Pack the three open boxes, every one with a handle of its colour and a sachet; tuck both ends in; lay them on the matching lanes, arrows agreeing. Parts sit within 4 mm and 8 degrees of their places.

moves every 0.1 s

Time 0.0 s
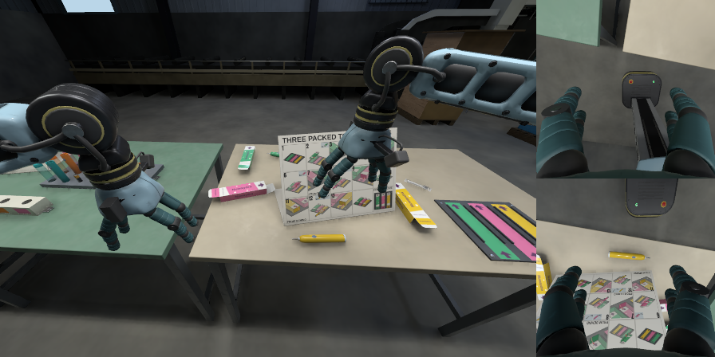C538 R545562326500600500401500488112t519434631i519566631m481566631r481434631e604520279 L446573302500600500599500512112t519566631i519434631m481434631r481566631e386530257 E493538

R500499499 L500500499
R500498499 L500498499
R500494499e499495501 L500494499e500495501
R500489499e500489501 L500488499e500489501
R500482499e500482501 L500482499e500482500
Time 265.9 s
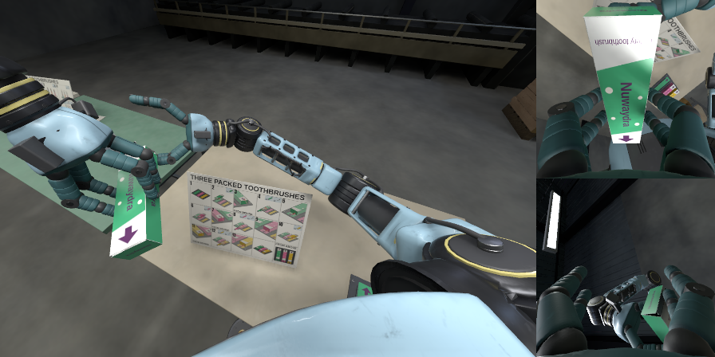C550 R438555327410472466494584446101t518442631i519559631m481562630r481442631e553591312 L447558292530595493591474533046t519530631i519468631m481469631r481531631e384536244 E480550

R500498504514499506500m500499500
R499494503516498507500m500497501
R499491501515498506500
R499489499513498506500m500497501
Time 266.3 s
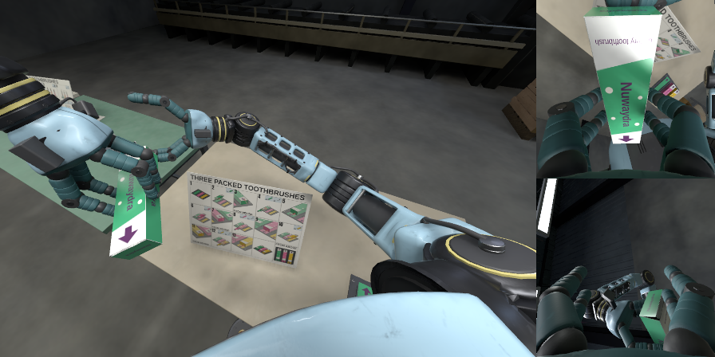C550 R437553328413472460489591459101t518442631i519559631m481560631r481442631e550590312 L447558292530595492591474533046t519530631i519468631m481469631r481531631e384536244 E480550

R499489498512499505500
R500489496511499505500
R501490495510500505500
R502490493509500505500
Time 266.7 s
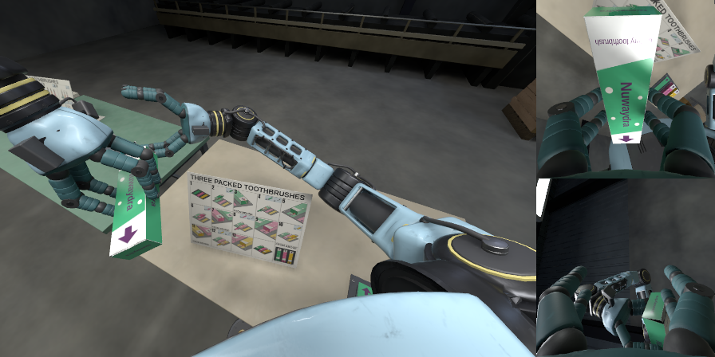C550 R437550327415472456485594469101t518442631i519559631m481559631r481442631e547588313 L447558292530595492591474533046t519530631i519468631m481469631r481531631e384536244 E480550

R503490492509500505500
R504492490
R504494489
R505497490
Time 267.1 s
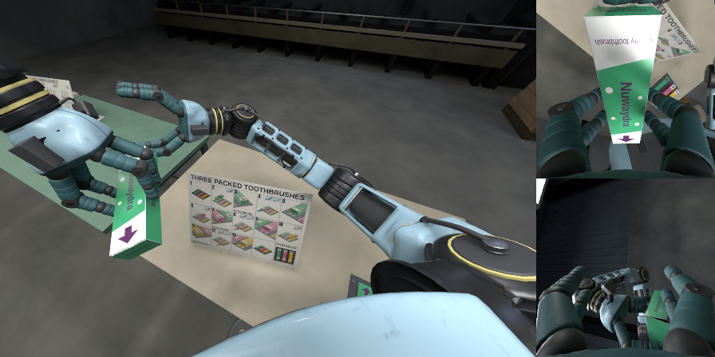C550 R438548325416472454482595476101t518442631i519559631m481559631r481442631e547588313 L447558292530595492591474533046t519530631i519468631m481469631r481531631e384536244 E480550

R504498491
hold
R503499497
R503499506
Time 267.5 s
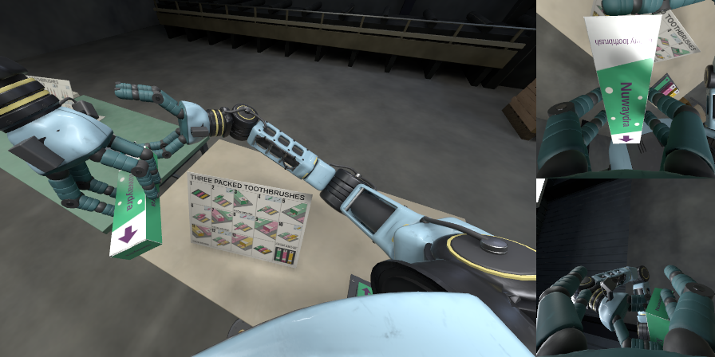C550 R438548323416472454481595476101t518442631i519559631m481559631r481442631e548589313 L447558292530595492591474533046t519530631i519468631m481469631r481531631e384536244 E480550

R504499516
R509498525
R515500529
R525505529
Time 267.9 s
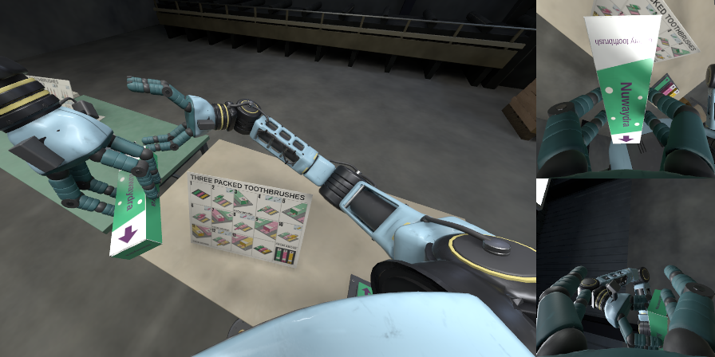C550 R441548331416472454482595476101t518442631i519559631m481559631r481442631e547587314 L447558292530595492591474533046t519530631i519468631m481469631r481531631e384536244 E480550

R533510527
R535514522
R531513516
R521509510
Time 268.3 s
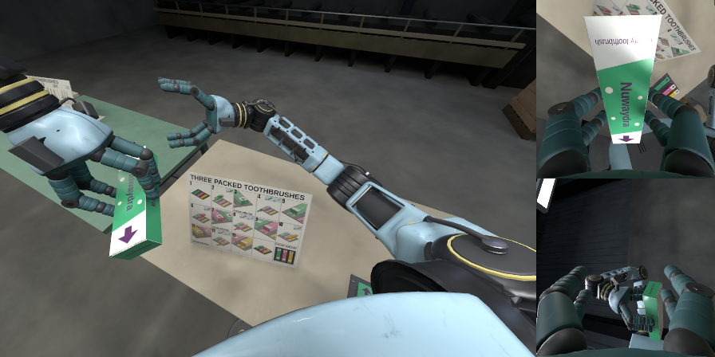C550 R450552338416472454481595476101t518442631i519559631m481559631r481442631e552588314 L447558292530595492591474533046t519530631i519468631m481469631r481531631e383536243 E480550

hold
R505502501
hold
hold
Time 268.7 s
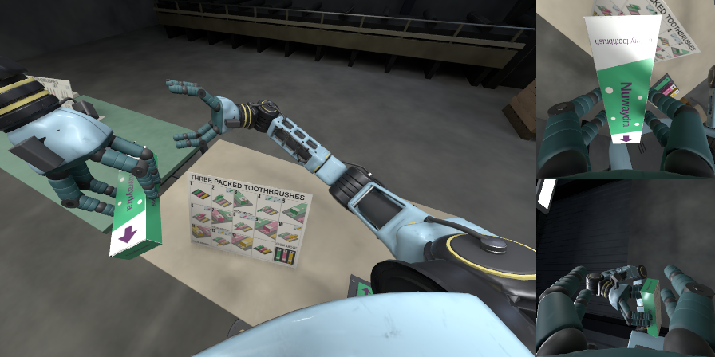C550 R452553339416472454481595476101t518442631i519559631m481559631r481442631e554588314 L447558292530595492591474533046t519530631i519468631m481469631r481531631e384536244 E480550

hold
hold
B495499497
B485497491
B474495484
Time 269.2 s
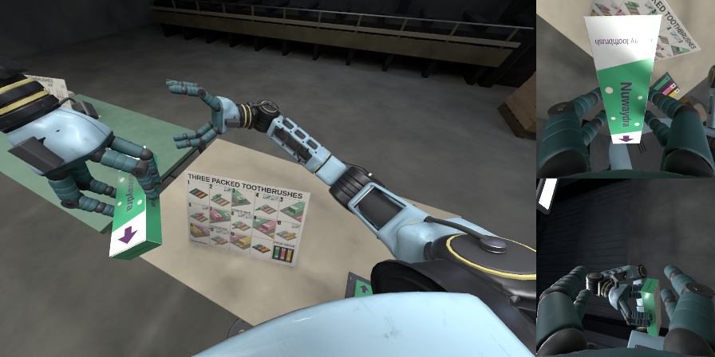C550 R452553338416472454482595475101t518442631i519559631m481559631r481442631e554588313 L447559291531595492591474533046t519530631i519468631m481469631r481531631e384535242 E480550

B464494477
B454492472
B446491467
B439490463
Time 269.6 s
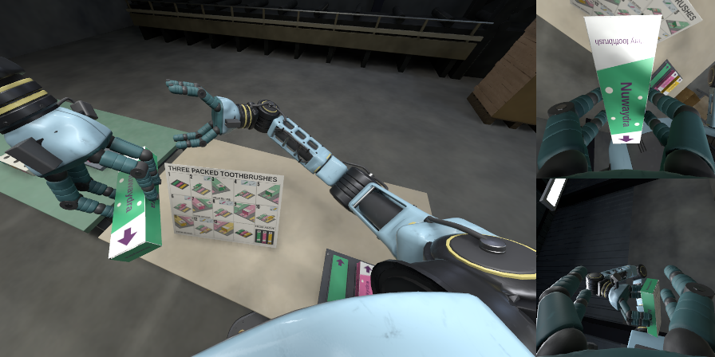C550 R452553338416472454481595476101t518442631i519559631m481559631r481442631e551588317 L447558291530595492591474533046t519530631i519468631m481469631r481531631e382536244 E480550

B435490459
B431489457
B430489457
B430489457
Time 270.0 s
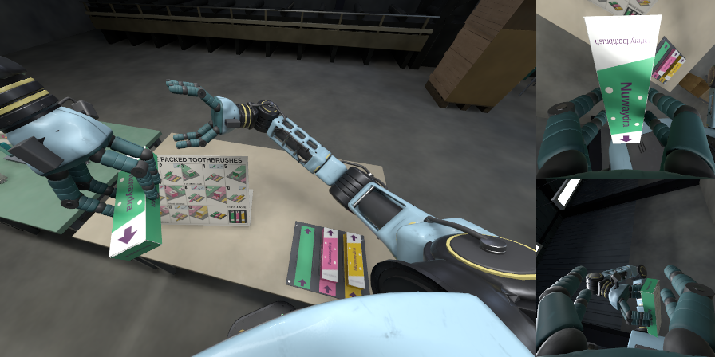C550 R452553338416472454481595476101t518442631i519559631m481559631r481442631e550588317 L447558292530595492591474533046t519530631i519468631m481469631r481531631e381536244 E480550

B433489458
B437489461
B443490465
B450492469
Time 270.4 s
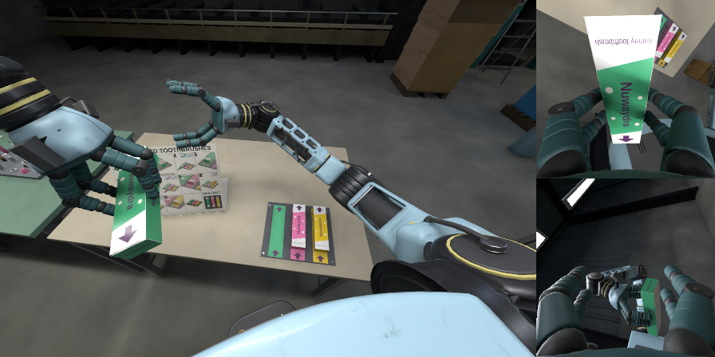C550 R452553339416472454481595476101t518442631i519559631m481559631r481442631e550588318 L447558292530595492591474533046t519530631i519468631m481469631r481531631e381536245 E480550

Li501513498m501514497r501486497 B458493474
B468494480
B479496487
B490498493
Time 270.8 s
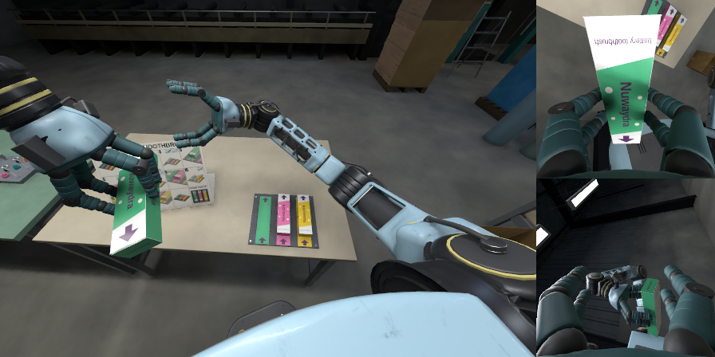C550 R451553339416472454481595476101t518442631i519559631m481559631r481442631e552588316 L447558293530595493591474533046t519530631i519468631m481469631r481531631e382536246 E480550

B497495494
B498486487
B495474476
B491462465
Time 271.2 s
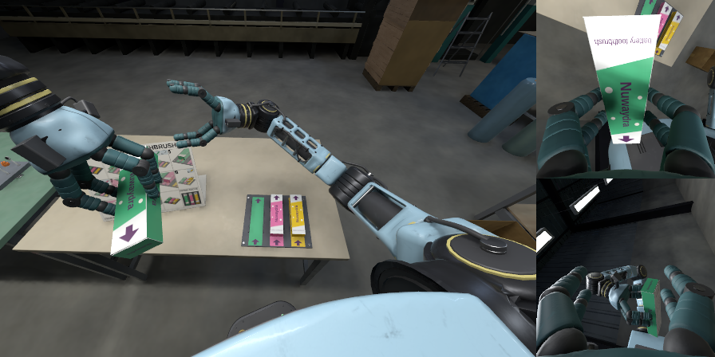C550 R453553339415473454482595476101t518442631i519559631m481559631r481442631e554588314 L448559292531595492590473533046t519530631i519468631m481469631r481531631e385536242 E480550

B488452455
B486444448
B485440444
B484438442
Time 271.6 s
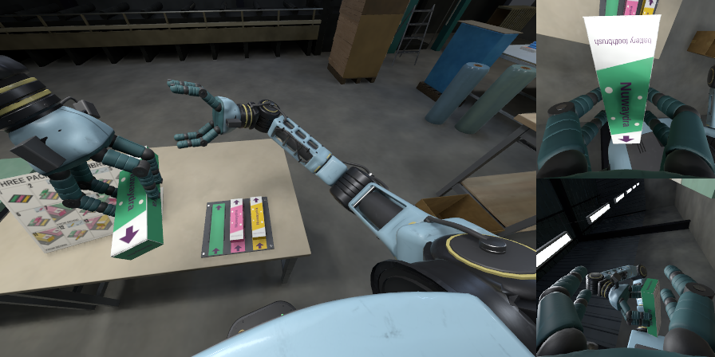C550 R452553338416472454481595476101t518442631i519559631m481559631r481442631e548588314 L447558292530595492591474533046t519530631i519468631m481469631r481531631e379535240 E480550

B484438442
B485441444
B487447450
B489455457
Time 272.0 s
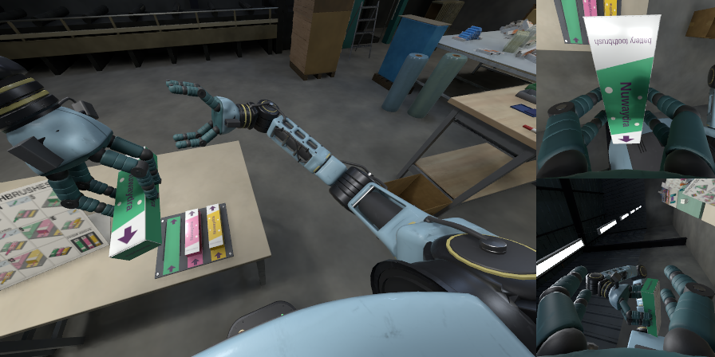C550 R452553338416472454481595476101t518442631i519559631m481559631r481442631e548588314 L447558292530595492591474533046t519530631i519468631m481469631r481531631e379536241 E480550

B491464467
B494475477
B497488489
hold
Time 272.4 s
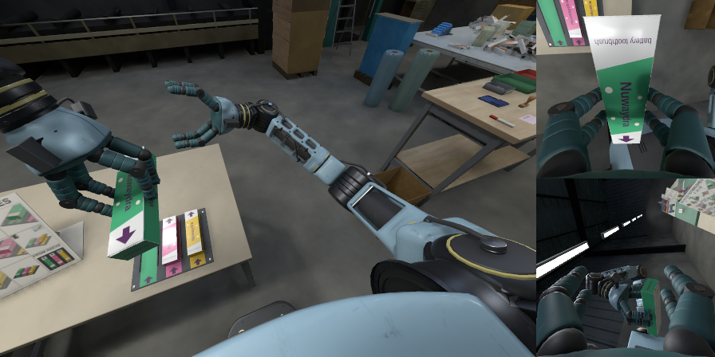C550 R451553338416472454481595476101t518442631i519559631m481559631r481442631e551588314 L446558292530595492591474533046t519530631i519468631m481469631r481531631e381536243 E480550

hold
hold
hold
hold
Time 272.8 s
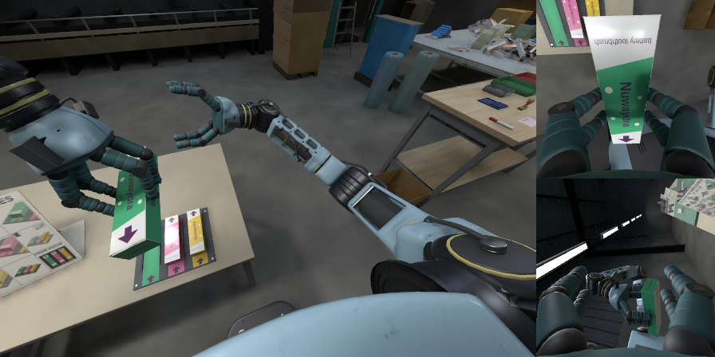C550 R452553339416472454482595476101t518442631i519559631m481559631r481442631e554588314 L447558292530595492591474533046t519530631i519468631m481469631r481531631e384536244 E480550

hold
hold
hold
hold
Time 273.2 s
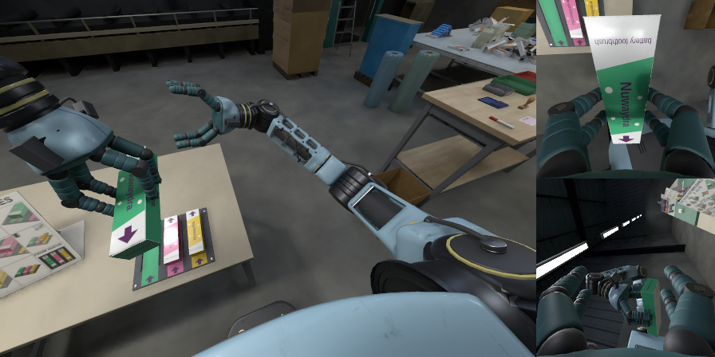C550 R452553339416472454481595476101t518442631i519559631m481559631r481442631e554588314 L447558292530595492591474533046t519530631i519468631m481469631r481531631e384536244 E480550

hold
hold
hold
R520499502506500487500 L495511498500489500500
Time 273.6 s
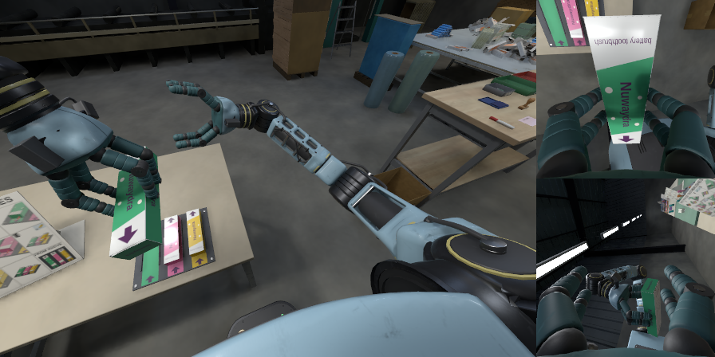C550 R452553339416472454482595476101t518442631i519559631m481559631r481442631e553588314 L447558292530595492591474533046t519530631i519468631m481469631r481531631e384536244 E480550

R538500505513499474500 L488523498500478499500
R554503505520498463500 L482534497500469499500
R562508502523498458500 L481537497501465499500
R565513498525497457500 L480538496501463499500
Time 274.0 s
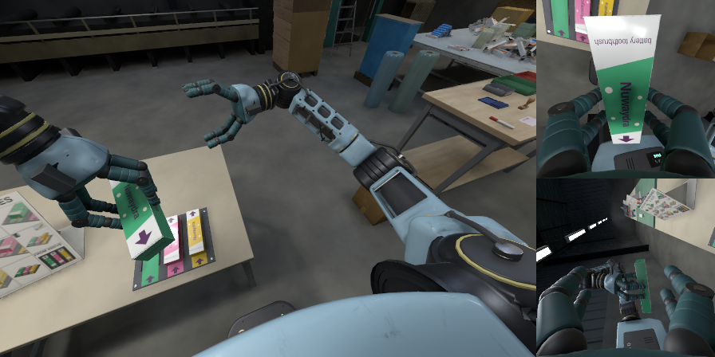C550 R466555340414512451516598495101t518442631i519559631m481559631r481442631e566577318 L442568292532595502576473559046t519530631i519468631m481469631r481531631e380540235 E480550

R566517496527496456500 L480539496501463499500
R566520494528495456500 L479539497500463499500
R566522493528495456500 L479539497500463499500
R566522493528495457500 L480539497501463499500
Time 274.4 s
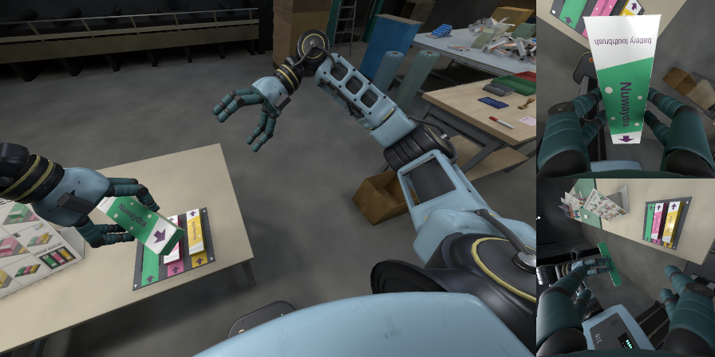C550 R486563338432560459557579522101t518442631i519559631m481559631r481442631e578563320 L435580292530594515547472584046t519530631i519468631m481469631r481531631e376545224 E480550

R566523493528495457500 L480539497501463500500
R565523492528495457500 L481539497501463500500
R564522492528495457500 L480539497501463500500
R559521492527495459500e515474493 L480539497501463500500
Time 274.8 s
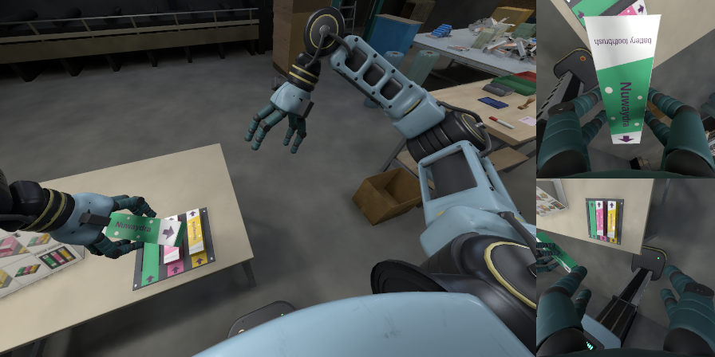C550 R506571337467592479581539543101t518442631i519559631m481559631r481442631e585554318 L429592292522594526511471595046t519530631i519468631m481469631r481531631e375549215 E480550

R553519493524496463500e515473492 L480539497501463500500
R542515494519496471500e511475493 L481539497502463500500
R531510495513497479500e507483495 L481539497502463500500
R519506497508498487500e504489497 L481539498502463500500t500491498i501514498m501515496r501486497
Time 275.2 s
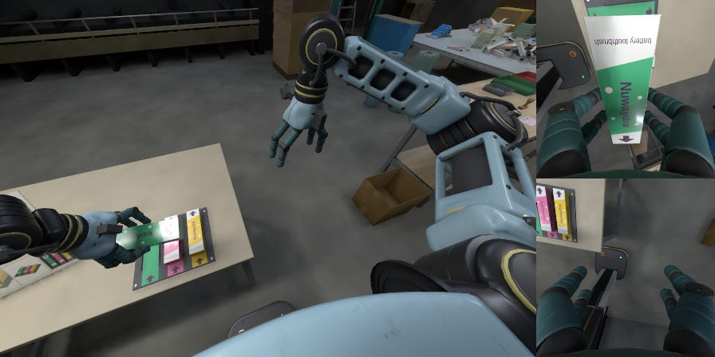C550 R519575336496600498586505550101t518442631i519559631m481559631r481442631e590547315 L423605292511593534474470592046t519530631i519468631m481469631r481531631e376552209 E480550

Re501494499 L481539498501463500500
L481539498501462500500
L481539498501462501500
L481538498501462501500
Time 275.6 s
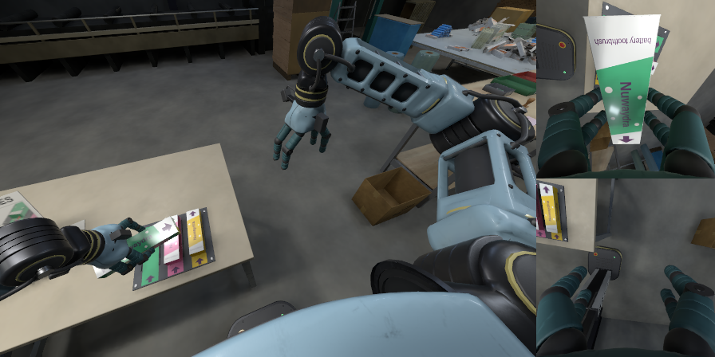C550 R521576336500600500586500551101t518442631i519559631m481559631r481442631e590546315 L416617291497593536441469574046t519530631i519468631m481469631r481531631e376554208 E480550

L481539498501463501500
L481539499501463501500e499509519
L481539499501463501500
L481539499501463502500
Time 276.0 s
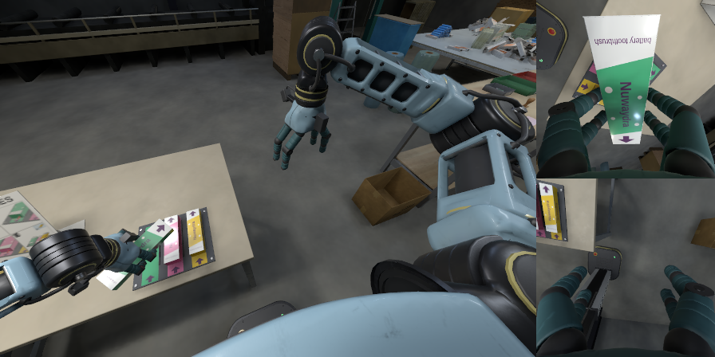C550 R521576336500600500586500551101t518442631i519559631m481559631r481442631e590546315 L410629291483593533417468546046t519530631i519468631m481469631r481531631e376557213 E480550

L481539499501463502500
L481539499501462502500
L481539499501462502500
L481538499501463501500
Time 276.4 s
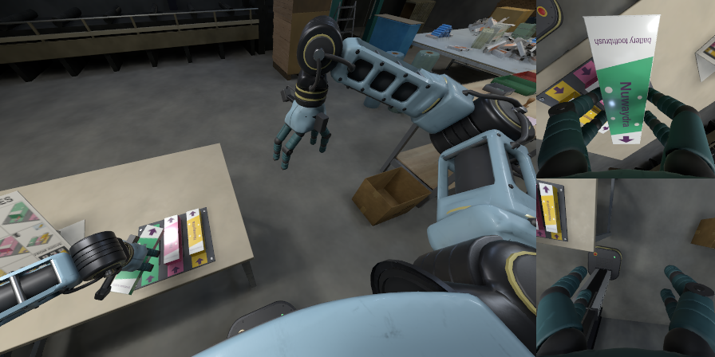C550 R521576336500600500586500551101t518442631i519559631m481559631r481442631e590546315 L403641291470592524406467510046t519530631i519468631m481469631r481531631e376562220 E480550

L481537499501465501500
L483533499501468501500
L486528499501473501500
L490521499501480501500
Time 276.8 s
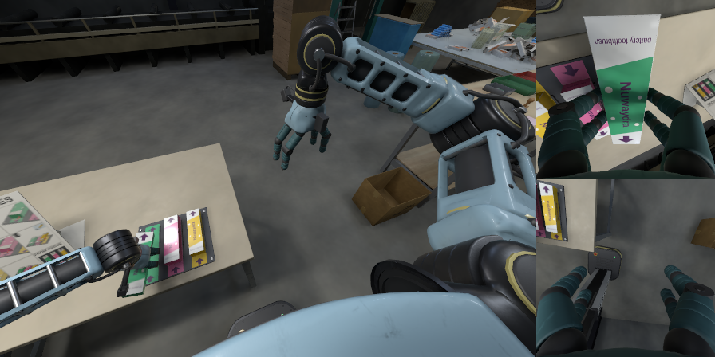C550 R521576336500600500586500551101t518442631i519559631m481559631r481442631e590546315 L398651291463592513408466479046t519530631i519468631m481469631r481531631e378567226 E480550

L494514499501486501500e504506512
L496507499500492501500
hold
hold
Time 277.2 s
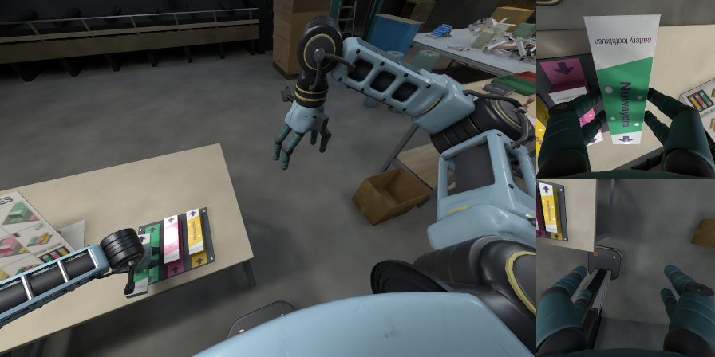C550 R521576336500600500586500551101t518442631i519559631m481559631r481442631e590546315 L396654291461592510411465470046t519530631i519468631m481469631r481531631e379569229 E480550

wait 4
R500501498 L500499500
hold
hold
hold
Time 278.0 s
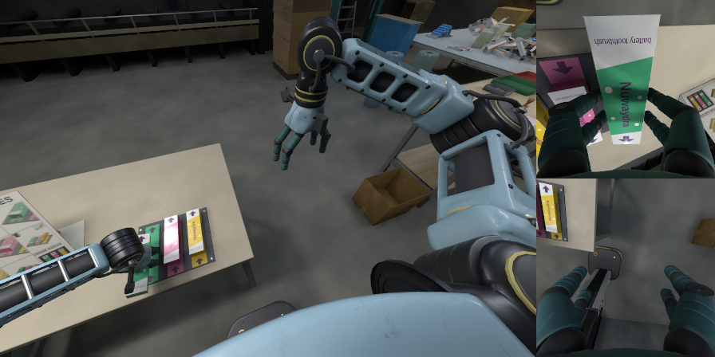C550 R521576336500600500586500551101t518442631i519559631m481559631r481442631e590546315 L396654291461592510411465470046t519530631i519468631m481469631r481531631e379569229 E480550

hold
L496504511
L491508524
L486511535
L485512540
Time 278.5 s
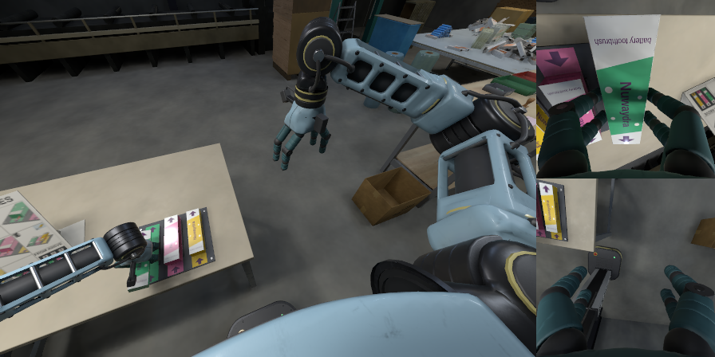C550 R521576336500600500586500551101t518442631i519559631m481559631r481442631e590546315 L394656296461592509411465470046t519530631i519468631m481469631r481531631e380570233 E480550

L485512539500500499500
L486512537501500497500
L487512527503500492500
L489511518505500487500
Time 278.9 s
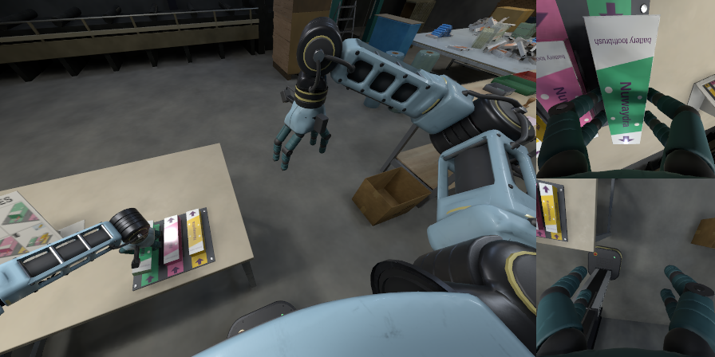C550 R521576336500600500586500551101t518442631i519559631m481559631r481442631e590546314 L389660307463593509410468470046t519530631i519468631m481469631r481531631e384573240 E480550

L491511508507501483500
L492511502508500480500
L494510499509500478500
L494510498509500477500e494499482
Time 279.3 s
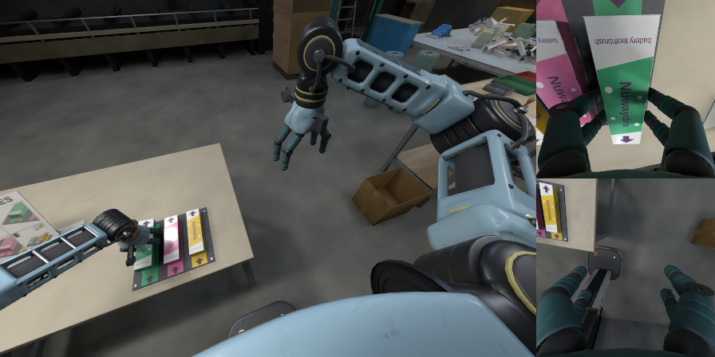C550 R521576336500600500586500551101t518442631i519559631m481559631r481442631e590546315 L388664310482597515406487468046t519530631i519468631m481469631r481531631e382573236 E480550

L495510498509500481500e495498486
L496509498507500485500e497499491
L497509498e500503496
L499508498502500496500
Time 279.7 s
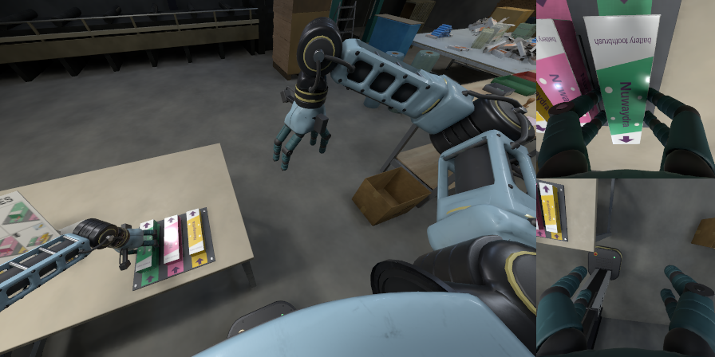C550 R521576336500600500586500551101t518442631i519559631m481559631r481442631e590546315 L387667310499597523405506468046t519530631i519468631m481469631r481531631e381573232 E480550

L500507499501500500500
L501505499
hold
hold
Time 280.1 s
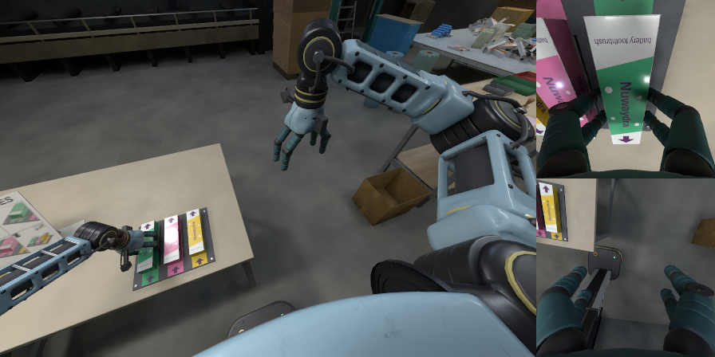C550 R521576336500600500586500551101t518442631i519559631m481559631r481442631e590546315 L386670310499597524405507468046t519530631i519468631m481469631r481531631e382574233 E480550

hold
hold
L502501499498500503500
L502502500497500506500
L503502500497500506500
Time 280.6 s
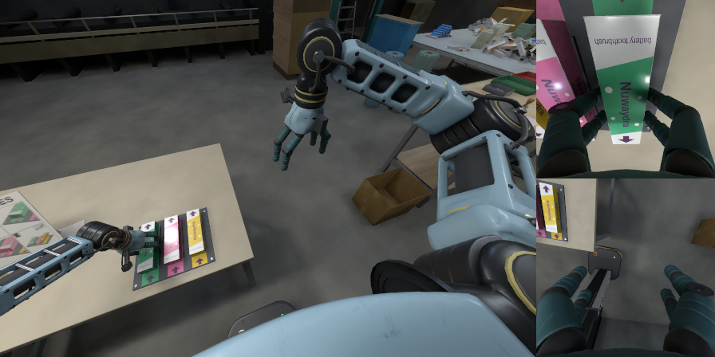C550 R521576336500600500586500551101t518442631i519559631m481559631r481442631e590546315 L387670310497597522405505468046t519530631i519468631m481469631r481531631e382575233 E480550

L502501500498500506500
hold
Lt500493499i501511498m501511498r501490498
Lt500498500i500504500m500504500r500497500
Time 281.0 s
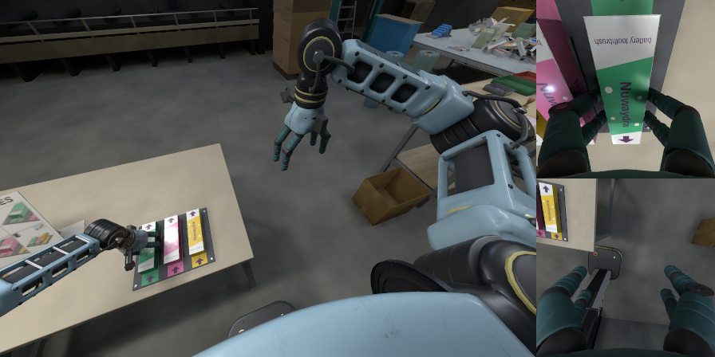C550 R521576336500600500586500551101t518442631i519559631m481559631r481442631e590546315 L387671310492598520405499468046t519530631i519468631m481469631r481531631e383575235 E480550

Lt500501500i500499500m500499500r500501500
Lt500503500i500497500m500497500r500503500
Lt500505500i500495500m500495500r500505500
Lt500506500i500495500m500495500r500505500
Li500497500
